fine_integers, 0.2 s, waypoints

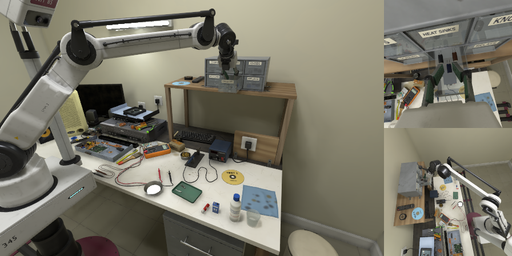R 617 745 487, 1 63 -78, 100 0 1, 24. Camera 841 -200 664, -39 81 -43, 91 42 -2
61674,74457,48696,-18334,-18283,-6534,2393

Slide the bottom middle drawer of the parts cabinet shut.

61132,70893,53696,-18253,-18340,-6537,1388
